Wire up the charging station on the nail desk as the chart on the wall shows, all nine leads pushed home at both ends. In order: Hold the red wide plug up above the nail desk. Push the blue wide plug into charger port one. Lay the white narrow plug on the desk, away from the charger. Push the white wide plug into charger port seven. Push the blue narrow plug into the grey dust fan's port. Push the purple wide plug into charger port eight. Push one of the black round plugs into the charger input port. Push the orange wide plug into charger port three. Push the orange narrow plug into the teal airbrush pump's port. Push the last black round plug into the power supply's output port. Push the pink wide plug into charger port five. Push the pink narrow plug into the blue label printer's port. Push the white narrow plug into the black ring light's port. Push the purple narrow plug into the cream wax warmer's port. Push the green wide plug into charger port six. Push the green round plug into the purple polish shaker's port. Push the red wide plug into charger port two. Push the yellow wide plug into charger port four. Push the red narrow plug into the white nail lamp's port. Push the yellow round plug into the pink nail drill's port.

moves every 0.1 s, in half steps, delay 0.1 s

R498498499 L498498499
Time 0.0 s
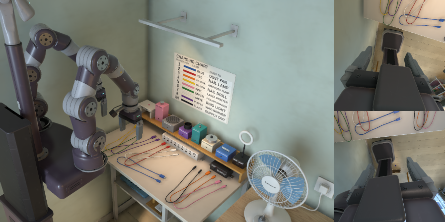C531 R468710546501600500577499437094e441605505 L422710592500600500577500436094e379605565

B504498499
B513493497
B525487494
B536481492
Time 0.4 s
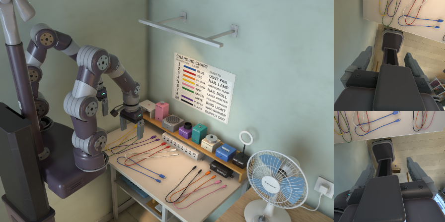C531 R471709547501600500577499436094e443605506 L425709593501600500577500436094e381605566

B545476490
L510502503 B551472488
B554471487
B553472487
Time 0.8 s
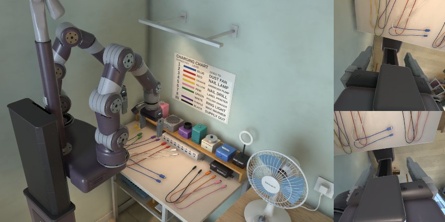C531 R495710553500600499575499434094e462605512 L450710601500600500574500433094e402605574

B548474489
B541478491
B531484493
B519490495
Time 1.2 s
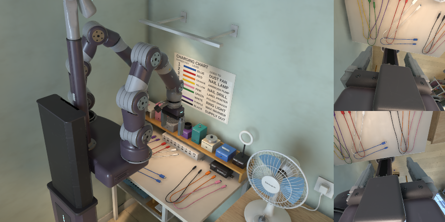C531 R517710558500600499573500431094e484604518 L474710608500600500572500431094e426605583

hold
hold
hold
hold
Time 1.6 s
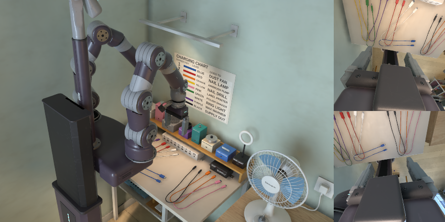C531 R519710558501600500572499431094e489604519 L477710608500600500572500430094e431605584

hold
hold
hold
hold
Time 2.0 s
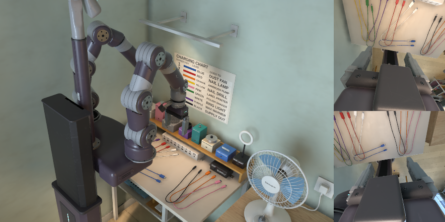C531 R520710559500600499572499431094e489605520 L478710609500600500572500430094e432605585

hold
R498504499 L498504499
R500514500e500516500 L500514500e500516500
R500528500e499532497 L500528500e498532499
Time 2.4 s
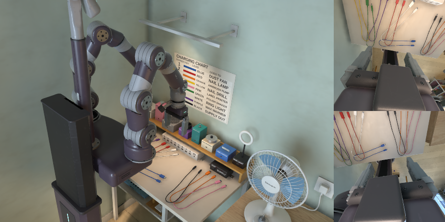C531 R520711559500600500572499431094e489605520 L477711608500600500572500430094e432605585

R498540499e498542499 L498540499e498542499
R498550499e505544504 L498550499e505544503
R498550499e505544504 L498550499e505544503
R500544500e503542504 L498546499e502544501
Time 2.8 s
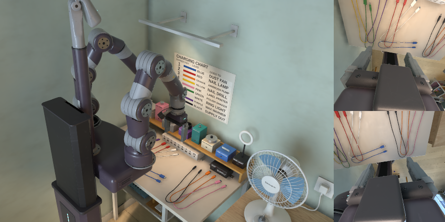C531 R520721559500600499572499431094e490613521 L477721608500600500572500430094e433614585

R498540499e500542500 L498540499e500542500
R498540499e498542499 L498538499e500540500
R498538499e498542499 L498538499e500540500
R498536499e499540497 L498538499e498540499
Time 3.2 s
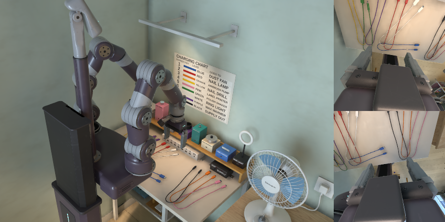C531 R520730559500600499572499431094e490622521 L477730608500600500572500430094e433623585

R498538499e500540500 L498538499e498542499
R498542499e502542501 L498540499e500542500
R500540500e500542500 L501540498e502542501
R500536500e499540497 L501538498e498540499
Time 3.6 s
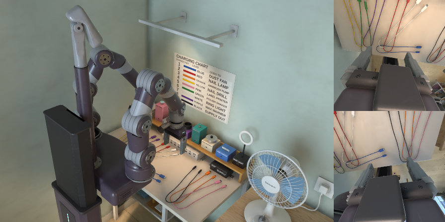C531 R520739559500600499572499431094e490631521 L477739608500600500572500430094e433632585

R499528497e495538493 L498528499e493538496
R499514497e495524493 L498514499e493524496
hold
hold
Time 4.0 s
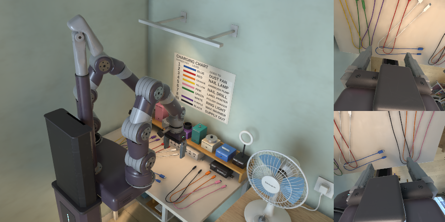C531 R520744559500600500572499431094e489638520 L477744608500600500572500430094e432639585

hold
hold
R503500499500500500460 L496500503500500500460
R521506493504496495460 L490504524504504497460
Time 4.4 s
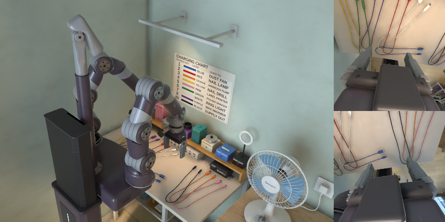C531 R520744559500600500572499431093e489638520 L477744608500600500572500430094e432639585

R546512487509492491460 L482508549505506494460
R571518483514486489460e523502503 L473512574509508491460
R588522479518484486500e536506504 L467516591512512488468
R598524477520484483500e546510502 L459518598513514486500
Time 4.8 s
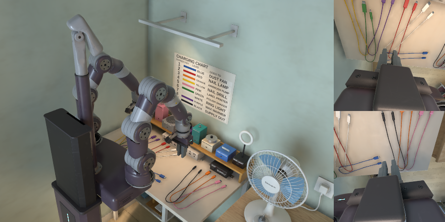C531 R532747556505600508577501437014e492639520 L473746621506600504568499427014e431640588

R599524475520482483500 L451518596516514486500
R588520474517484484500 L442518590516514486500
R574516476514488485500 L435518582516514486500
R554510484511492487500 L435516568513512486500
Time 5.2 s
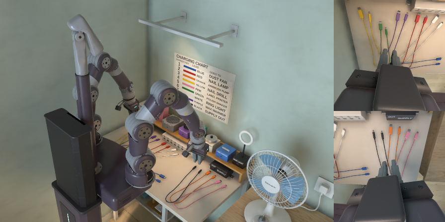C531 R551752551513596523585502447014e503642520 L463750641518598512560499420014e427641595

R534506490506494492500 L440512555512510488500
R516504495 L454510540509508491500
R504500495 L468506524506504496500
R501498498501500498500 L483502512504502500500
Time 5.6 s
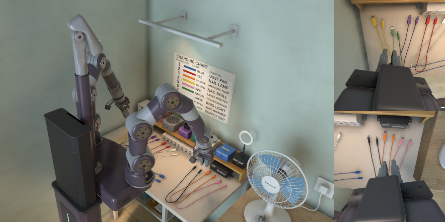C531 R558754550516595528587500450014e508646519 L452753652527595516554499416014e422645600

hold
hold
hold
hold
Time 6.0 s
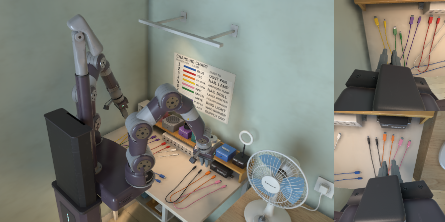C531 R558754550516595528587500450014e507646519 L451753653527595517553500415014e421645601

hold
R496498498
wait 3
E508495
E531482
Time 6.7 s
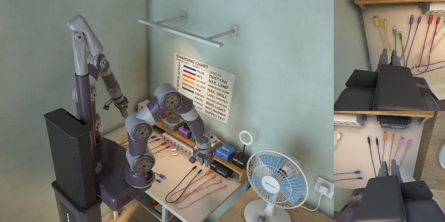C531 R558753550516595528587500450014e507646518 L451753653527595517553500415014e421645601

E558466
E574455
E570458
E546472
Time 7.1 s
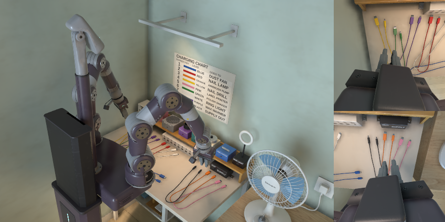C531 R558753550516595528587500450014e507646518 L451753653527595517553500415014e421645601

hold
hold
hold
hold
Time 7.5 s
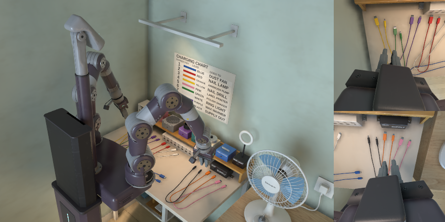C531 R558753550516595528587500450014e507646518 L451753653527595517553500415014e421645601

hold
hold
R496502487494504503500 L520506486500500500512
R494504476490508507500 L544516474
R490508463486514511500 L569524462499502501500
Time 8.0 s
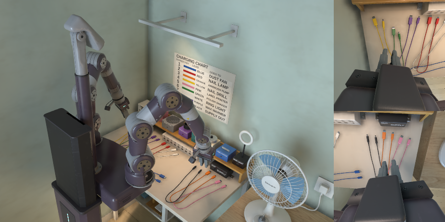C531 R557754548515596525586500448014e507645519 L454754651527595518553501415026e422645601

R484512454481518512500 L585530455497502503500
R484512452480518514500 L590532453497502503500
R484510452480518516500 L592534451
R484510457481516515500 L594534454497502500500
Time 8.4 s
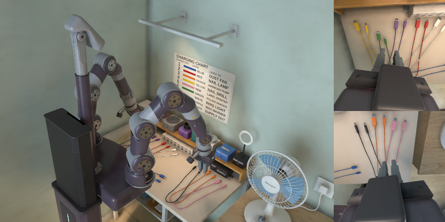C531 R554756538508599511578501438014e509644519 L472762642525596516552501415026e432647603

R487508463486514511500 L596532458497502500500
R489504474488510508500 L598536470499502501500
R492502483493506507500 L597540483499502501500
L588538496
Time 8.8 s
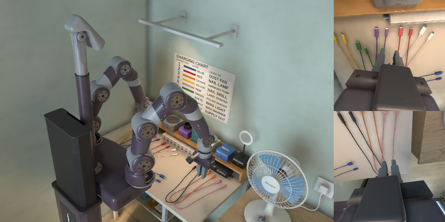C531 R552758532501600501572500431014e512645519 L492770634523596514551501414026e450653605

L576534505499500499500
L555524506
L535516505
L517508500
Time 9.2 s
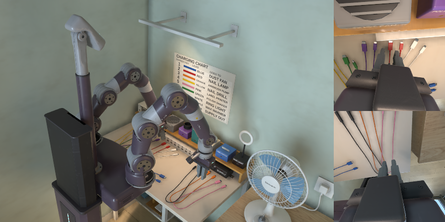C531 R552758531500600500572500430014e512645519 L507777635522597513551500414026e462662608

R499498499 L506502500
hold
hold
R497498500
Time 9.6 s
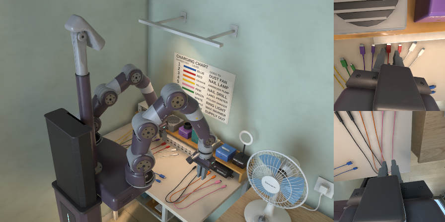C531 R552758531500600500572500430014e512645519 L508778635523596513551500414026e464663608

hold
hold
L497514497500494500500
L496532496500486500500
L496538496500482500500
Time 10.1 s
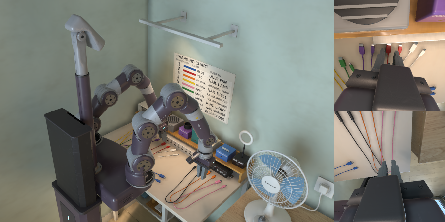C531 R552758531500600500572500430014e512645519 L508780635522596514554500416026e464664608

L496536498500482500500
L497528500
L500518500
L501512501
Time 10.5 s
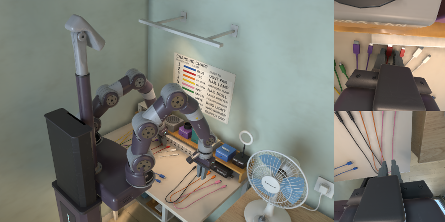C531 R552758531500600500572500430014e512645519 L508788635521597516562500422026e468670609

L501508501
L499504501
hold
hold
L497500500500500500474
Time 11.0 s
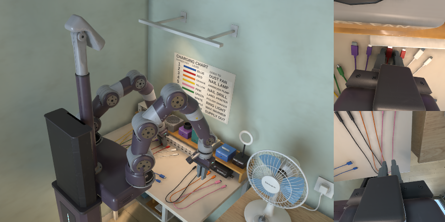C531 R552758531500600500572500430014e512645519 L508789635521596516562500421026e469672610

hold
hold
hold
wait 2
L493478496
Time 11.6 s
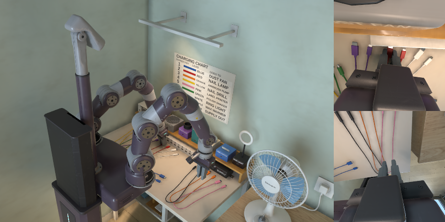C531 R552758531500600500572500430014e512645519 L508789635521597516562500421015e469672610

L489454491
L488436490500498500500
L488426490
L486412488499496499500
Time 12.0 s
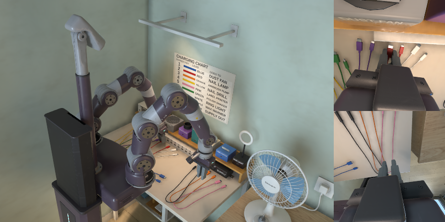C531 R552758531500600500572500430014e512645519 L507781634521596516562500422015e465665607

L485400490499496499500
L485396490501498499500
L483394488503500497500
L483394488503500494500
